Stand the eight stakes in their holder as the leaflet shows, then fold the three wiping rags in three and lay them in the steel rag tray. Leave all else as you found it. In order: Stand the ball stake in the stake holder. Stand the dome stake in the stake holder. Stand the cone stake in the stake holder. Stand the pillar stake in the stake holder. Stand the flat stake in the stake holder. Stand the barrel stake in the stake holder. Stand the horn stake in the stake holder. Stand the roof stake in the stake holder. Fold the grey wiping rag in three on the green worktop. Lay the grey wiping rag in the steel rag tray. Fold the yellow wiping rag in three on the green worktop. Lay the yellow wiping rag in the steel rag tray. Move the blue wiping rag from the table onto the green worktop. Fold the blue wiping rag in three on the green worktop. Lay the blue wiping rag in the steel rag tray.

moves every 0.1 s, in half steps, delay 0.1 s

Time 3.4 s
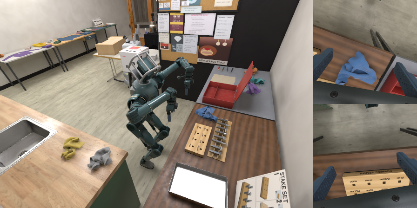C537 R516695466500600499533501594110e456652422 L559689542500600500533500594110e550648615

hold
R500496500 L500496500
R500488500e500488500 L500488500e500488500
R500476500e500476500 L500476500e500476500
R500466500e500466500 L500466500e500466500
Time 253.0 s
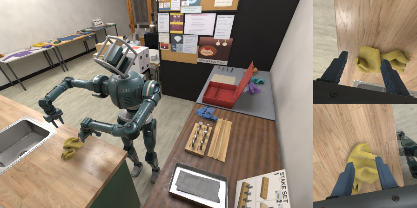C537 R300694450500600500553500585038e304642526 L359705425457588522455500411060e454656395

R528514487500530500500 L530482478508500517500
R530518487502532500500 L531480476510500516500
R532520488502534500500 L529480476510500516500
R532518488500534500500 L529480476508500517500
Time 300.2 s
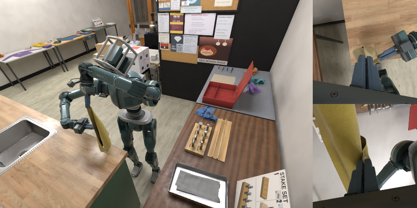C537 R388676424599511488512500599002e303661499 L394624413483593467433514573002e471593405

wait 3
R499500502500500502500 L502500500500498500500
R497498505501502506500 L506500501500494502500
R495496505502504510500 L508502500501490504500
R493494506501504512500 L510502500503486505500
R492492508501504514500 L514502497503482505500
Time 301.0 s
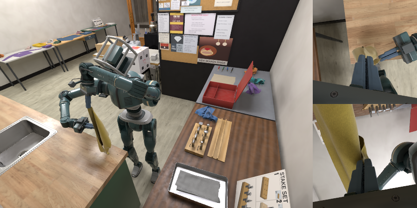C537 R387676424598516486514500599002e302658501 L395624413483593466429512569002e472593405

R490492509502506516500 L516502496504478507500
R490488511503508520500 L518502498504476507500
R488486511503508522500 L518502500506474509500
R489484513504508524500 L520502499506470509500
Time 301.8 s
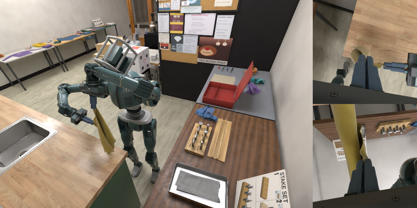C537 R382669429585548476526504597002e301646510 L404625412484593467406496534002e481592404

R492476510504508526500 L522504497507468511500
R492476508502510526500 L522502497506468509500
R494476508502510524500 L522502499506468509500
R496474507504508524500 L522502499505468511500
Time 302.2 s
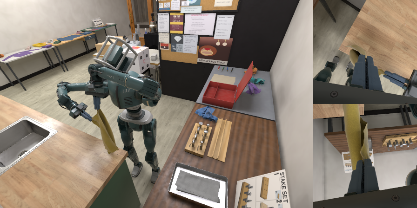C537 R380664431571564471531508595002e300643509 L409626411485593468401487510002e486592404

R498472507504508526500 L522504497505468511500
R497472505504510526500 L523504494506468509500
R497472505504510526500 L522504497506470509500e526496504
R497470505502510526500 L522502497507470511500e528494505
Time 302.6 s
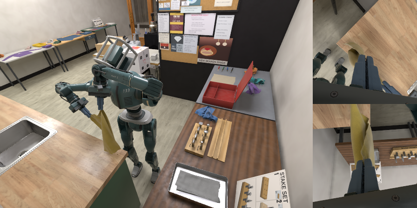C537 R379658432558576469535511593002e300642503 L413627411485593468403480488002e490592404

R499468504502510524500 L522502499507468511500
R500468502504510524500 L522502497507468511500
R500466502504510526500 L522504497507468511500
R500466502502508526500 L524504496506468509500
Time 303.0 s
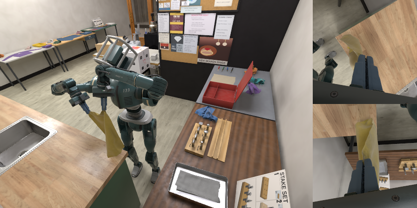C537 R379650434537587467540517590002e302634486 L418627410484594468412472462002e498592405

R502466501502508526500 L524502498506468509500
R504464499502510526500 L522502499507468511500
R506464499504510526500 L522502497505468511500
R508464498504508524500e534440453 L522502497504470509500
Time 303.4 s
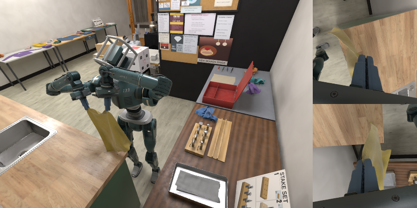C537 R380643434519592466542524588002e306626475 L423628410485594469424469442002e502592405

R508466498503508522500e532436472 L520502497506472509500
R506470501503508520500e530436487 L516504498506476509500
R506472499500506518500e529440493 L514502499504478507500
R508474498500506516500e528448495 L514500499503480505500
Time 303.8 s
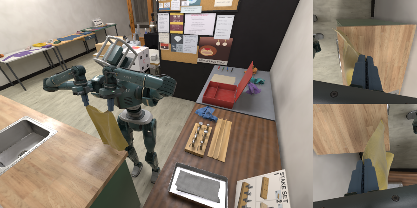C537 R381635434498595468543530585002e315609468 L428629409484594469443466425002e508593407

R508478498501506514500e528456495 L512502499503484505500
R505482497500504510500e522464499 L510502498503486505500
R503486497502502508500e517470502 L508500498503488503500
R504490499501502506500e515476503 L506500499500492502500
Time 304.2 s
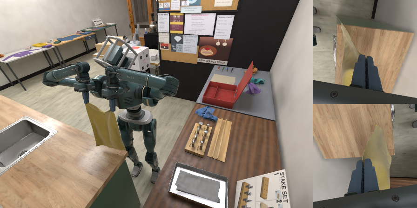C537 R383631433488594469543533584002e319602467 L430629409484594470453466419002e510593408

R502492500501502504500e512482505 L504502499500494502500
hold
hold
R500500500498500500500
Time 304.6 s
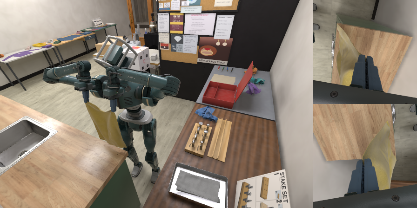C537 R383629433485594470543534584002e321598468 L431629409484594470457466416002e511593408

hold
hold
hold
hold
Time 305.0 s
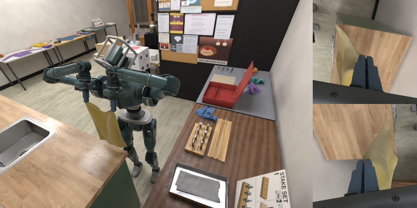C537 R383629433485594469543534584002e321598468 L431629409484594470457466416002e511593408

hold
hold
hold
hold
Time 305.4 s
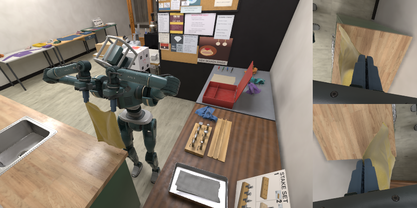C537 R383629433485594469543534584002e321598468 L431629409484594470457466416002e511593408

hold
hold
hold
hold
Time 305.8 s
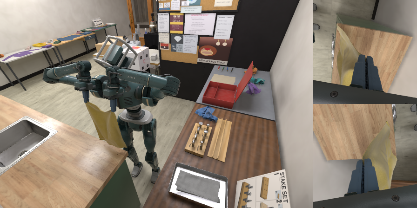C537 R383629433485594469543534584002e321598468 L431629409484594470457466416002e511593408

hold
hold
hold
hold
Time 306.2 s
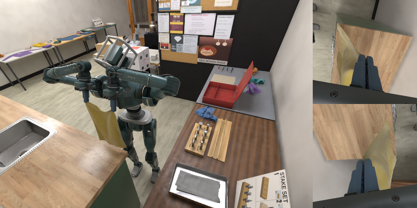C537 R383629433485594469543534584002e321598468 L431629409484594470457466416002e511593408

hold
hold
hold
hold
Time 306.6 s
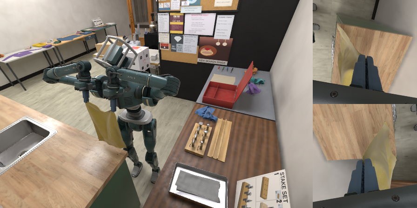C537 R383629433485594469543534584002e321598468 L431629409484594470457466416002e511593408

R498508499e499498504 L500508500
R496518499502500500500e497498511 L500516498502500500500
R495526497e493500514 L499524496
R493530496502500500500e492506508 L498532492502500500500
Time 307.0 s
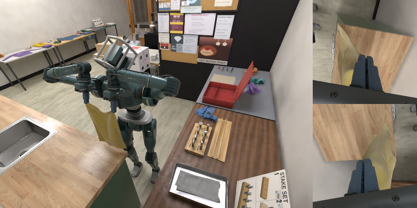C537 R383633433485594470543534584002e320598470 L431632408485594470457467416002e511594407

R489536490502500500500e488516501 L497536486502500500500
R487540482503500497500e486524495 L493540479504500499500
R483544471503500497500 L485544471503500497500
R478548462504500499500 L480548462503500497500e484516483
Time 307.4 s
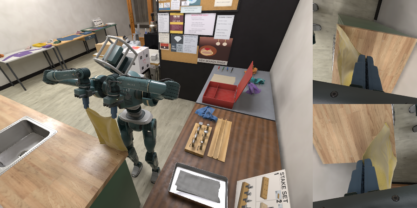C537 R380640430486595472543531585002e318601470 L430640405485595472457469415002e511597405

R475550457503500497500 L477548456504500499500
R474548453503500497500 L474548453504500499500
R474548451504500499500 L474550451504500499500
R473550449504500499500 L473550449504500499500
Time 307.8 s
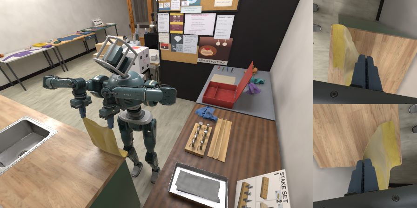C537 R374652418487596476543527586002e315611466 L424653393487596476456473414002e506604399

R473550449503500497500 L473548449503500497500
R474548451503500497500e496526491 L474548451503498497500e471520482
R474548451 L472548451e471520484
R474548451502500500500 L473548449502500500500e471526484
